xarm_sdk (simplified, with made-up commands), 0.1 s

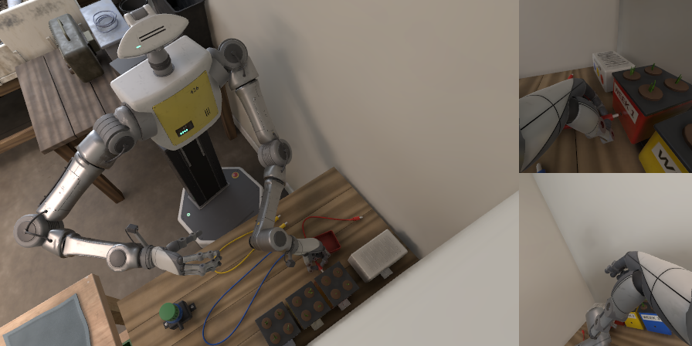R 521 -254 1183, 20 94 -28, 91 -8 40, 104, tips 9 -10 133, 25 112 135, 7 113 135, -11 113 131. L 754 -10 881, 52 -12 -85, -23 -97 0, 0, tips 18 -39 122, 19 -63 123, 7 -49 68, -11 -47 60. Base. Camera 866 -275 2023, -41 29 -86, 69 72 -9
right.set_servo_cartesian([521.0, -253.9, 1182.9, 124.7, -61.0, 136.7])
right.set_gripper_position(850)
right.move_thumb(8.8, -9.9, 133.1)
right.move_index(24.9, 112.2, 134.9)
right.move_middle(6.5, 112.7, 135.4)
right.move_ring(-11.4, 113.1, 131.4)
left.set_servo_cartesian([754.1, -10.2, 880.9, 180.0, -32.2, -13.4])
left.set_gripper_position(3)
left.move_thumb(17.8, -39.2, 121.9)
left.move_index(18.7, -62.9, 123.4)
left.move_middle(7.0, -48.7, 67.6)
left.move_ring(-10.9, -46.9, 60.3)
base.move(0.0, 0.0, 0.0)

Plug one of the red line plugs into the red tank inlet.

right.set_servo_cartesian([521.2, -253.9, 1183.0, 124.7, -61.0, 136.7])
left.set_servo_cartesian([759.2, -12.7, 881.6, 180.0, -32.9, -13.6])
left.move_thumb(17.8, -51.9, 117.4)
left.move_index(20.8, -50.8, 117.3)
left.move_middle(7.0, -47.9, 67.8)
left.move_ring(-10.9, -47.0, 60.4)
